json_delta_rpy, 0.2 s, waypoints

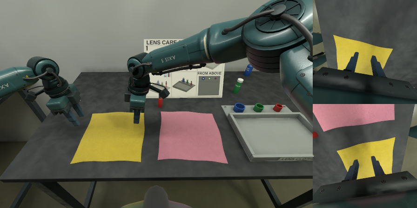R 499 72 103, 0 14 -99, -100 -2 0, 38. L 495 296 95, -1 -14 -99, 100 2 -1, 38. Base. Head 0 41. Camera 114 0 498, 75 0 -66, 0 -100 0

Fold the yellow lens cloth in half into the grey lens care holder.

{"right": {"position": {"x": -1.5, "y": 1.5, "z": -16.5}, "rotation": {"roll": 0.0, "pitch": 0.0, "yaw": 0.1}}, "left": {"position": {"x": -2.0, "y": -2.5, "z": -14.0}, "rotation": {"roll": 0.1, "pitch": 0.0, "yaw": -0.1}}, "base": {"forward": -0.2, "left": -0.2, "turn_left": 0.0}}
